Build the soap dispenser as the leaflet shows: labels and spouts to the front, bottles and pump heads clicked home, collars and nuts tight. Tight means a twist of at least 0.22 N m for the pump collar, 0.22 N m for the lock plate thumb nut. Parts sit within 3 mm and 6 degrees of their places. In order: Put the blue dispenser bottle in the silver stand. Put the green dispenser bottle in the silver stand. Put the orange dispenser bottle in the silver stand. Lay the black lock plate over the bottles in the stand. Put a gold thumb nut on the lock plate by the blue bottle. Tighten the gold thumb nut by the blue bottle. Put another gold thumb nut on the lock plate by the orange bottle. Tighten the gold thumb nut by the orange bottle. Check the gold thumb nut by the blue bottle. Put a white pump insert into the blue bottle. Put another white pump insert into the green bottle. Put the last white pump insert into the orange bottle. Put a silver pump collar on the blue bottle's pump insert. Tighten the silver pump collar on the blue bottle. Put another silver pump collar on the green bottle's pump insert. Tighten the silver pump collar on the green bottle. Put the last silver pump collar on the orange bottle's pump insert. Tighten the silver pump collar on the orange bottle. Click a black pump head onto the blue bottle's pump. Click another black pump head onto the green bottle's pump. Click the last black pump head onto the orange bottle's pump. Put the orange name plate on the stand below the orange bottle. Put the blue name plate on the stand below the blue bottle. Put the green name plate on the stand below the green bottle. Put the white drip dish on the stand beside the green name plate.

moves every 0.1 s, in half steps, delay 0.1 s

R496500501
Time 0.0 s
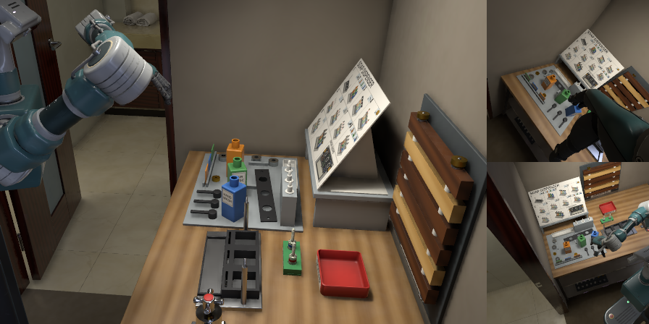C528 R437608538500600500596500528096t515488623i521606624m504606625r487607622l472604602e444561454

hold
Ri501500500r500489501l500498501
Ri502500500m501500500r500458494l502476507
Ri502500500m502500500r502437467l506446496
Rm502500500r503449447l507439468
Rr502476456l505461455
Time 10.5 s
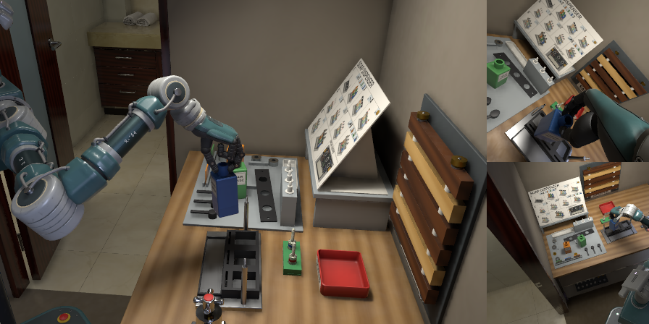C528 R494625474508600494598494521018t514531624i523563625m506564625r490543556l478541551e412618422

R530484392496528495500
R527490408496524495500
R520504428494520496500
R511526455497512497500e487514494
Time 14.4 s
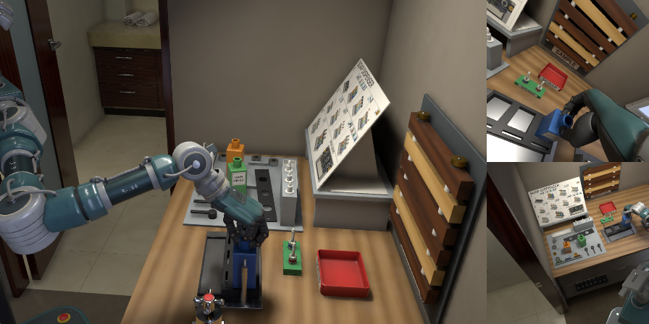C528 R506651444501600500599499488018t515530624i524563625m505564625r490543556l478541551e404621419

R498524501t503521493i498489496m500491496
R498520501m500490496
R496518501i498489496
R496526501t503524491i498487496m500489496
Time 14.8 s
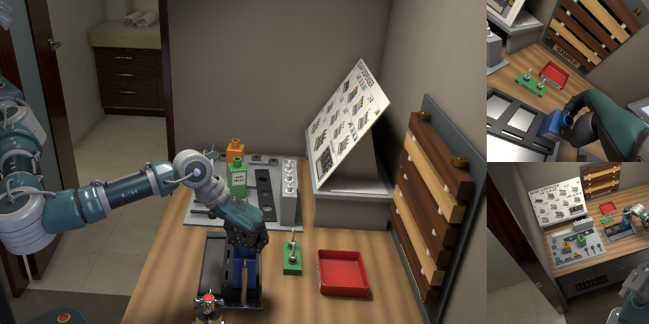C528 R506655444502600500599498488017t515531624i524563625m505563624r490543556l478541551e403621418

R498532501t504527489i497486495m500487495
R497536499t504531487i497485495m500486494
hold
hold
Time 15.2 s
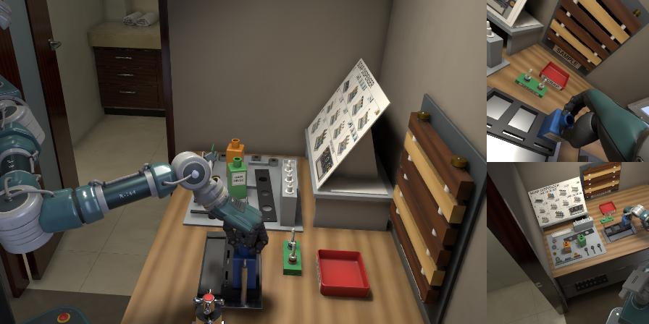C528 R506656444503600500599497488016t515531623i524562624m505563624r490543556l478541551e403621418

hold
R497520499
R497508499
R498500501
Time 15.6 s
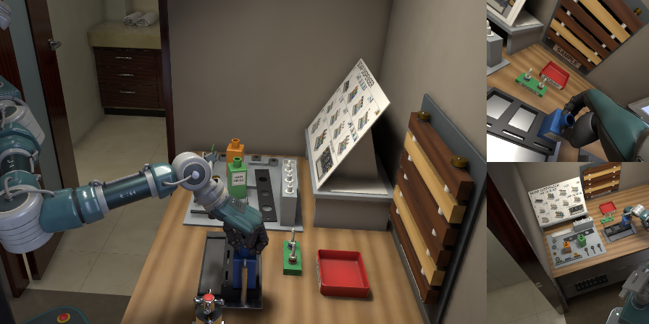C528 R506656444502600501599498488016t515532623i524562625m504563624r490543556l478541551e403621418

R498494501
R496494501
R496494501t503528488i497486495m501487495
Rt503527489i498487495
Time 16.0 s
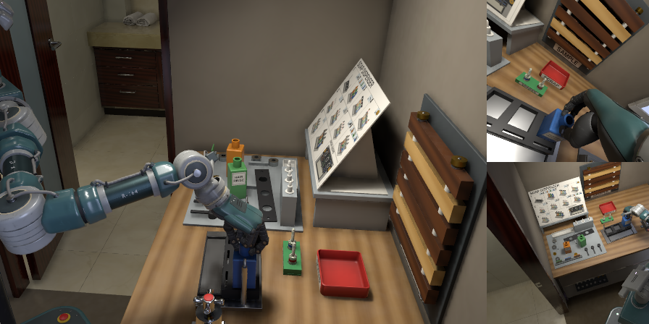C528 R506656444501600500599499488016t515532623i524562625m505563624r490543556l478541551e403621418

Rt502523492i498489497m501489496
Rt502518494i498491497m500491497
Rt500506498i499497499m500497499
Rt500499500i499500500m499500500
Rt500499500i500501500m500501500
Rt500499500i500501500m500502500
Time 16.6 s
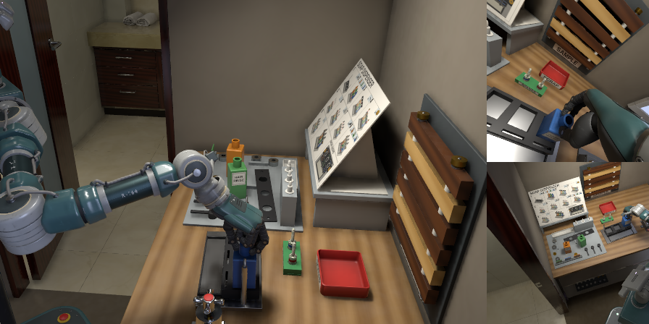C528 R506655444501600500599499488021t515529624i524564625m505565625r490543556l478541551e403621418

Rt500498499i500502499m500502499
R498498501t500494500i499505500m500506500r500499501l500499501
Rt500493500i499508500m501508500r500499502l501498503
Rt500494501i499506501m501505501r500498506l500498505
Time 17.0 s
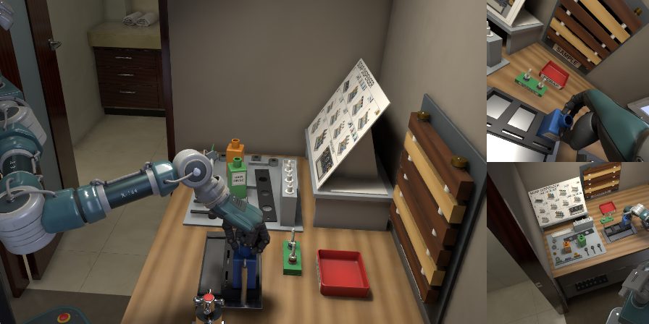C528 R506655444501600500599499488028t515526624i524568625m505569625r490542557l478541552e403621418

Rm501501500r500499504l500499503
Rl500500502
Ri500499500r500498503l501500502
R499496503t500498500i500501499m500502500e508504503
R499478503r500499503e508508505
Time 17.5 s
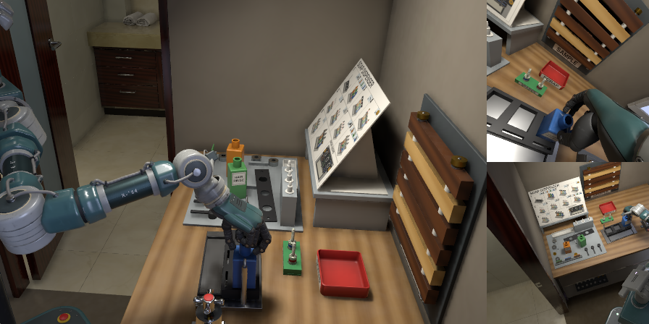C528 R506655444501600500599499488036t515521624i523573626m506572625r490540562l478539557e403621418

R498458505500498500500l500500502
R496448517500494500500r500501501
R494450534500488500500r500501501
R496460568498476501500r500501501l501500501
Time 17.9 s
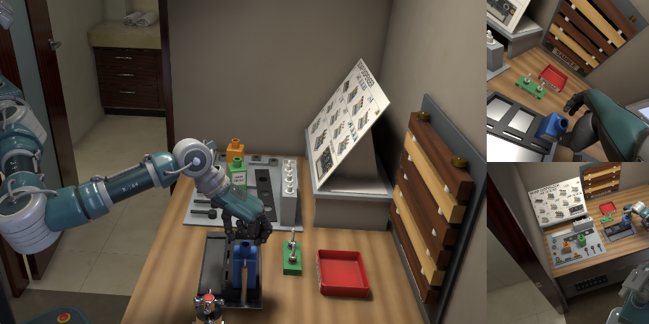C528 R506648445501600500599499490040t515519624i523574625m506574625r490539565l478539558e405621419

R494472596498464501500
R493478616500458500500r500500501
R491482623501454502500
R492488625501452502500
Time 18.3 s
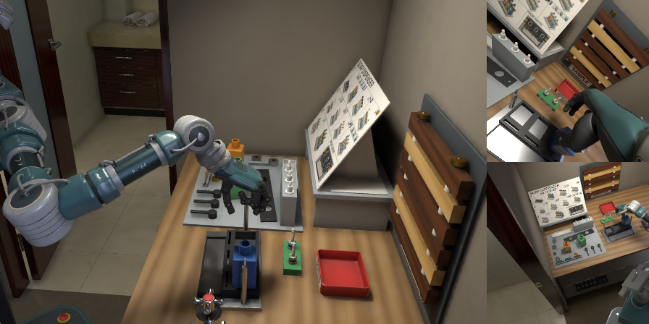C528 R505641467501600500598500518040t515519624i523574625m506574625r490540566l479539559e413617423

R492492625500452500500
R489496624500454500500
R489498624500454500500
R490502626502454499500
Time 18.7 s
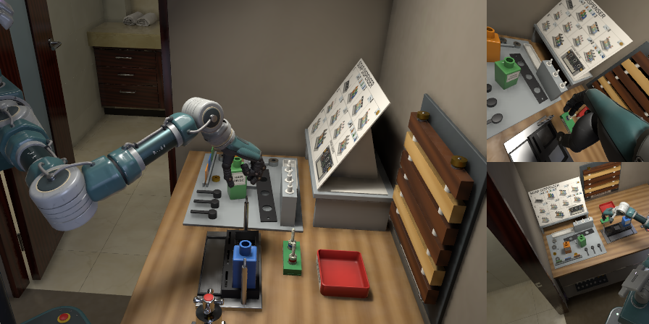C528 R503640494500600499586501551040t515519624i523574625m506574625r490540566l479539559e424613431

R492506625502454499500
R491510623500454500500
R488514622500452500500
R490518619500454500500e550476571
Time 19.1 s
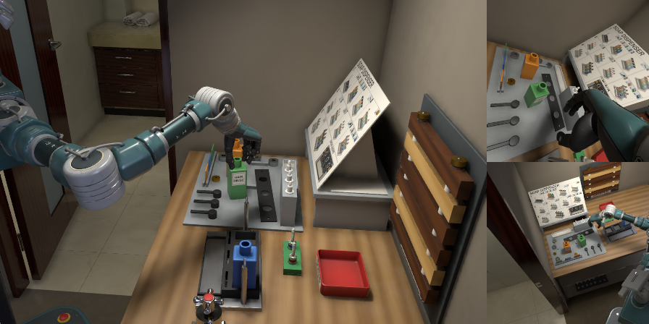C528 R502642518499600499566501575040t515519624i523574625m506574625r490540566l479539559e433609440

R491520612502458499500
R492520586502468499500
R492524557502478499500
R495512526
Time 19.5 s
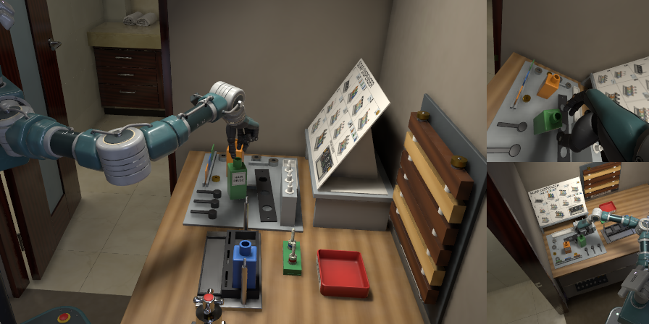C528 R501647543499600499538502592040t515519624i523574625m506574625r490540566l479539559e443606456

hold
R496498500500500500500
hold
R498502501500498500500
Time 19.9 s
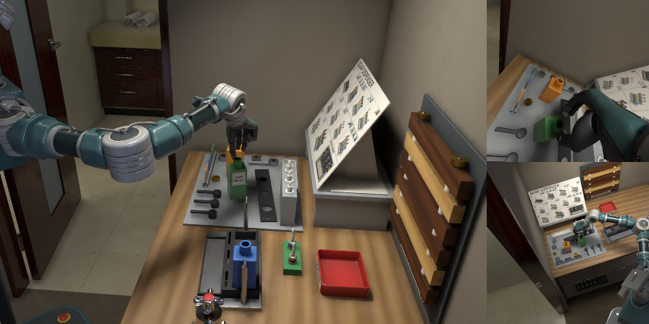C528 R500648545499600499536501593040t515519624i523574625m506574625r490540566l479539559e444606457

R499518498500490500500
R499534496500484500500t500503500i500499500m500497500
R497540499500486500500t500508500i500493500m500492500
R496534500t500512500i500489500m500488500
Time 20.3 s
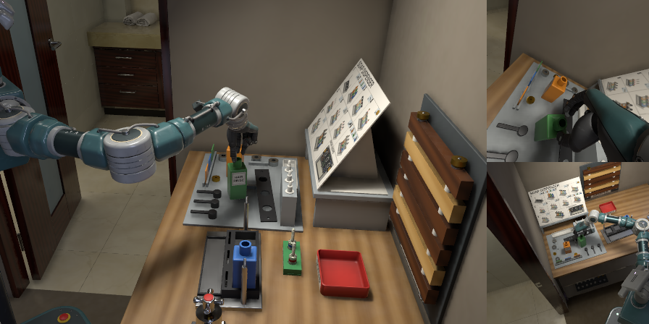C528 R501652544499600499529501596039t515520624i523574625m506574625r490540566l479539559e444607457

R496518500i500490500m500493500
Rt501508499i500498500m500497499r500500499
Rt502518494i499494498m500492496r500500497l500500498
R498500501t503529488i498488496m500486494
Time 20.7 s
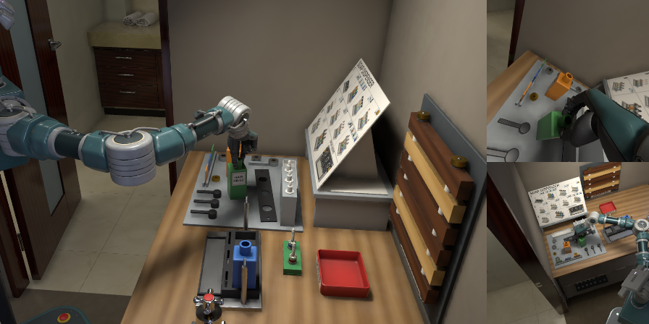C528 R500657544499600499527501596021t515530625i524566625m506565625r490540566l479539559e444609457

R498500501t503529487i498485494m500485493r500500497l501500497
Rt503529487i498483494m499483493r500500497
Rl501501497
Rr500500497
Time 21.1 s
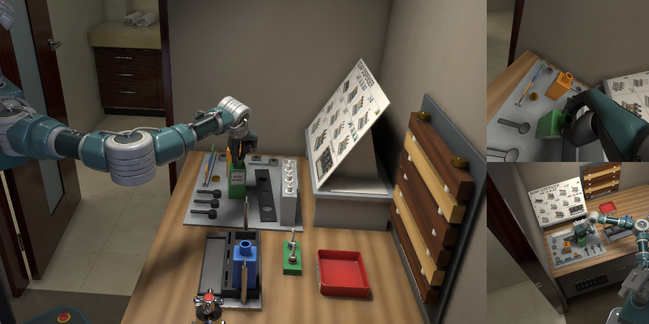C528 R501657544499600499527501596017t516533623i524565625m506564624r490540562l479539556e444609457

Rm500485494l500500498
Rr500501497l500500498
hold
R496500500t502528489i497484495r500501498l500501498
Rt502527489m500486494r500501498
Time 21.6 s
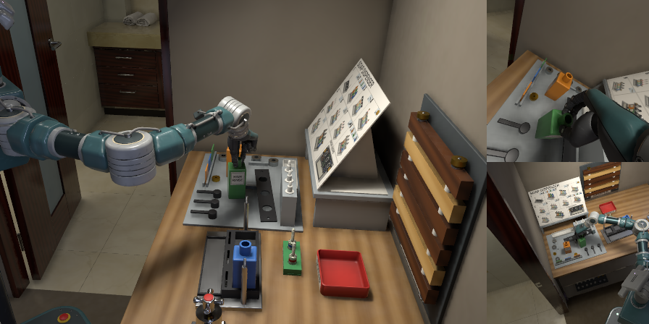C528 R501657544499600499527501596017t516533623i524565625m505563625r490540558l479540553e444609457

hold
Rt501525489i498486495m500487494r499501499l500501499
Rt501524491m500488495r499502499
R497490499t501523491i498487496
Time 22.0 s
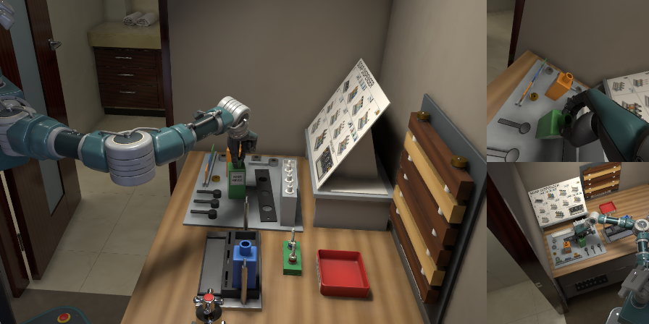C528 R500657544499600499527501596017t516532624i524565625m506563625r490541556l478541551e444609457

R497470497
R497446486500510500500
R497428465500524500500
R498418439503538501500
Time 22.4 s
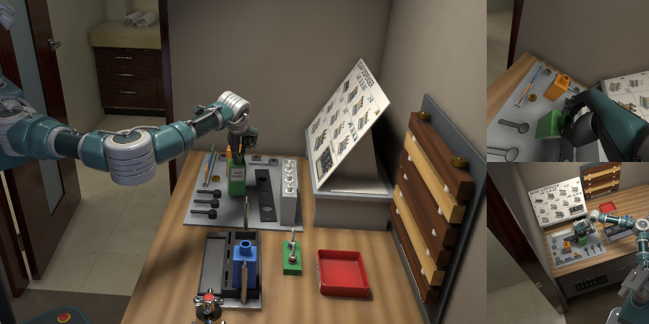C528 R501650542499600499532501595017t516532624i524565625m506563625r490543556l478542551e443607454

R499412419503550503500
R501412406503558503500
R502414403503562503500
R501418401503562503500
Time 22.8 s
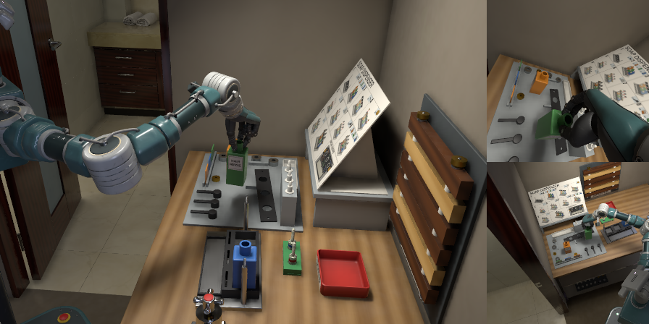C528 R501633527498600502561500579017t516532624i524565625m506563625r490543556l478542551e437606445

R500418399503562503500
R500428397505564502500
R500448397504566500500
R500472393504568500500
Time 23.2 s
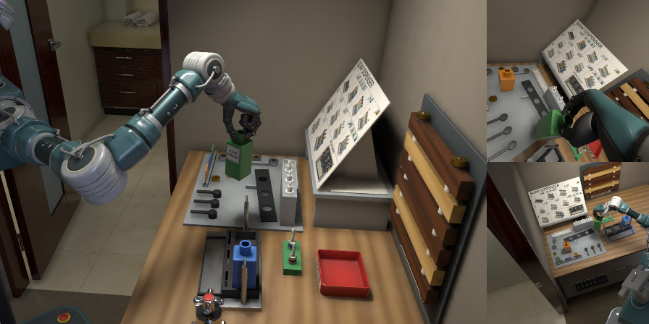C528 R502616505498600507591499542017t516532624i524565625m506563625r490543556l478542551e430608437

R500496382504574500500
R499522379504576499500
R498544383504572499500
R500558397504564499500
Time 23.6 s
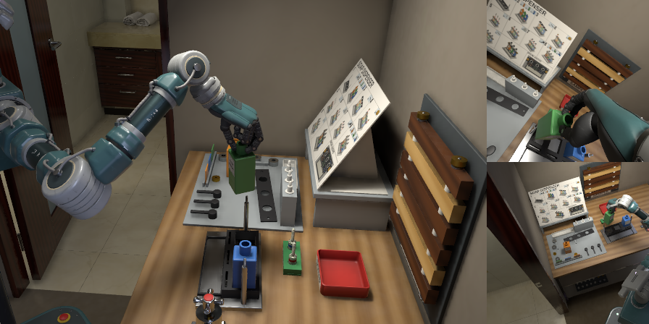C528 R503615480504599511599497489017t516532624i524565625m506563625r490543556l478542551e423612430

R500566415503554497500e464536477
R500576442501538497500e470536482
R498590473501520497500t500523491i497486495
R496590491
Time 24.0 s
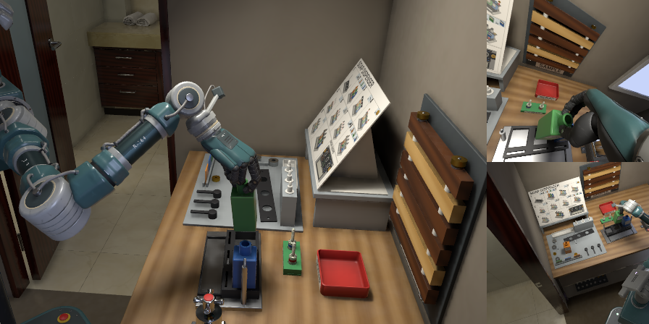C528 R504632460511599511586496450017t516532624i524565625m506563625r490543556l478542551e413620423

R495572498500502500500
R496544501t500524491
R499518503t501526490m500487494
R498502501
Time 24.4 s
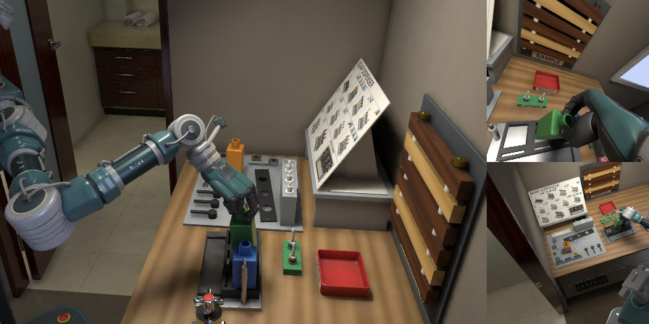C528 R503645460511599510585496448017t515532624i523564625m506563625r490543556l478542551e410622422

hold
hold
R496504501497488497500
R496510501494476496500
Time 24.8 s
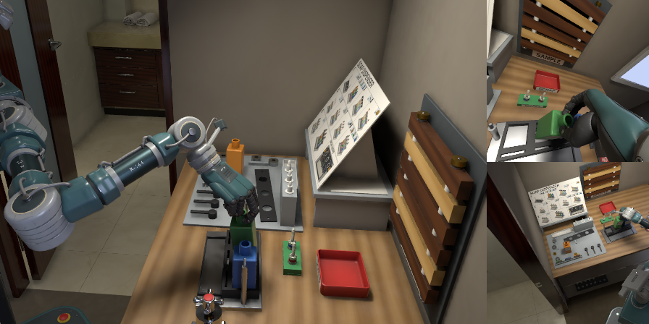C528 R503646460511599511585496448017t515532624i523564625m506563625r490543556l478542551e409622421

R496512501497480497500
R496512501
R496508500
R494504496
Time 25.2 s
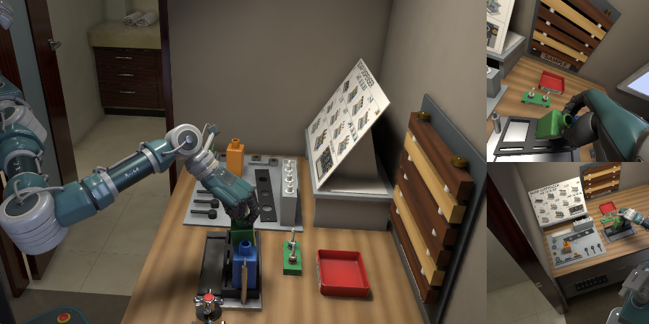C528 R503648460512599510591493459017t515532624i523564625m506563625r490543556l478542551e406623420

R492500495
hold
R502502506494500507500
R513506517488500513500
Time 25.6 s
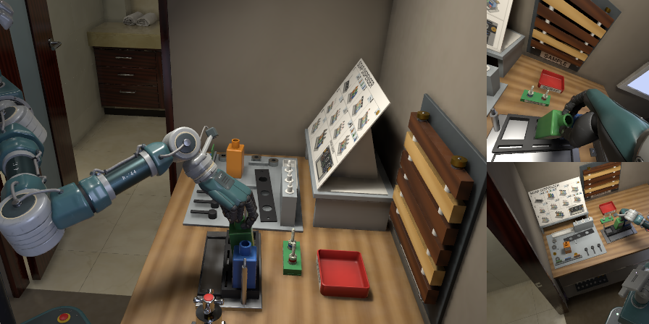C528 R502649459512599510591493459017t515532624i523564625m506563625r490543556l478542551e405623419

R519510523485500516500
R519510521486502514500
R509504514490502508500
R501500504
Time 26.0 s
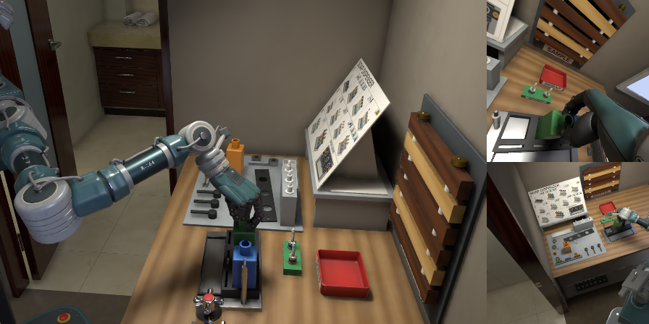C528 R506651462501600500591499459017t515532624i523564625m506563625r490543556l478542551e414618424

hold
hold
R496512501
R496524501
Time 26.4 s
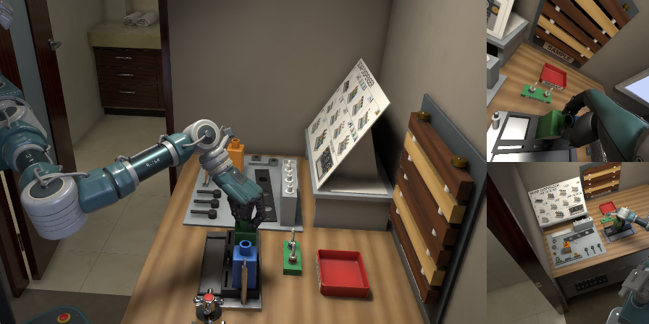C528 R506652462500600498591499459017t515532624i523564625m506563625r490543556l478542551e416617425

R498524501
R498520501e497506499
R496518500e497506499
R497526499t502527489i498485495e497504499
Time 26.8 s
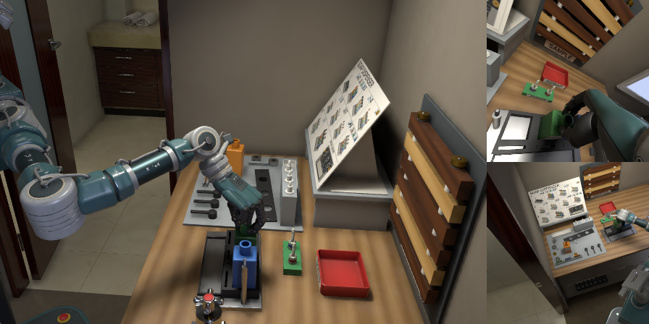C528 R506656463501600498591499459017t515532624i523564625m506563624r490543556l478542551e415618424

R497532499t502529488i498484495m500486495e497504499
R497536499t504530487i498486496m500486495
R497536499
Rm499485494
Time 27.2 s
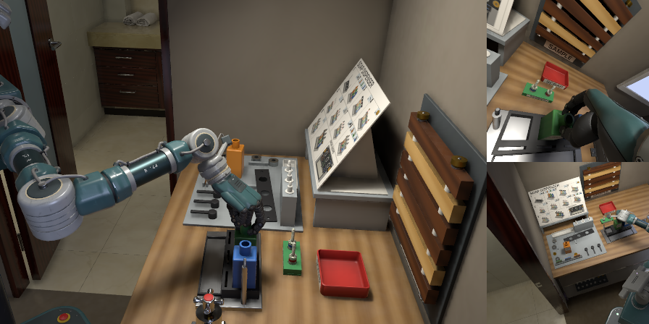C528 R506656463503600499591497459017t514532623i524564625m506564624r490543556l478542551e415618424

hold
R497536499500500504500
R497534499
R497522499
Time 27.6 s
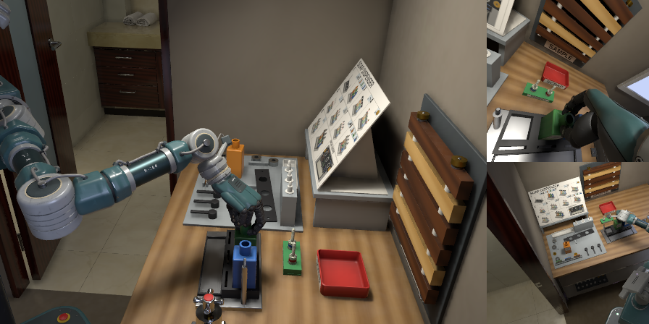C528 R506656463502600499591498459017t514533623i523564625m505564624r490543556l478542551e415618424

R497508499
R497500499
R496494500
R496492501
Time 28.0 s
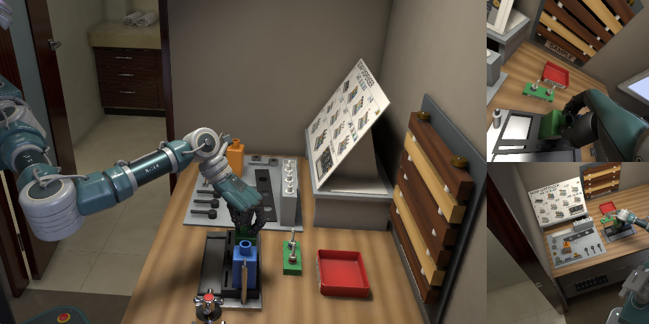C528 R506656462501600499591499459017t514532623i523564625m505563624r490543556l478542551e415619424

hold
Rt504528488i498486495m500487494
Rt503527489i498487496m500487495
Rt502520493i499490497m500490497
Rt501507498i499497499m500497499
Rt500499500i500501500m500501500
